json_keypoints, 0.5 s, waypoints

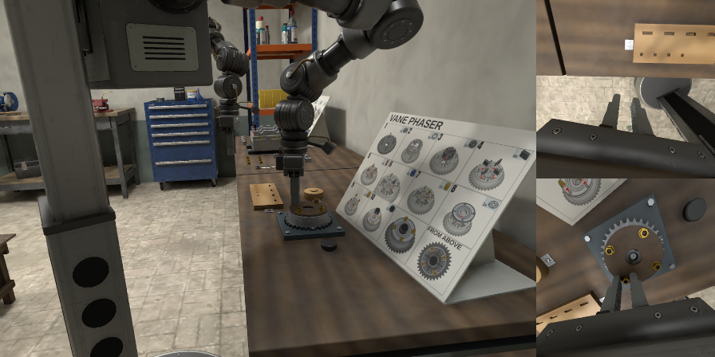R 353 -142 66, 0 0 -100, -68 -73 0, 16. L 380 221 133, 0 0 -100, -66 -75 0, 20. Base. Camera -165 -767 352, 55 79 -27, 81 -58 -3
{"right": {"points": [352.4, -141.7, 186.3, 364.7, -128.7, 66.3, 340.3, -155.1, 66.3]}, "left": {"points": [380.2, 221.2, 253.0, 366.8, 206.1, 133.0, 393.2, 236.2, 133.0]}, "base": [0.0, 0.0, 0.000]}

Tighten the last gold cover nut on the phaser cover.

{"right": {"points": [352.2, -142.1, 187.1, 358.1, -134.2, 67.1, 346.8, -150.6, 67.1]}, "left": {"points": [380.1, 221.0, 253.0, 366.7, 205.9, 133.1, 393.1, 236.0, 133.0]}}
